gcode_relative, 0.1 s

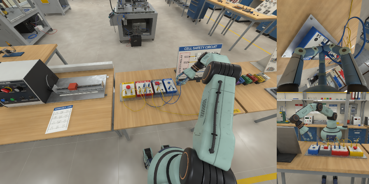R 515 -215 115, -15 58 -80, -19 77 60, 8, tips 0 -11 143, 12 4 143, -12 3 143. Base. Camera 45 200 716, 58 -8 -81, -14 -99 0

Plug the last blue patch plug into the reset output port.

G91 G1 X1.4 Y1.7 Z-6.4 A0.9 B0.3 C-0.2 S0.0
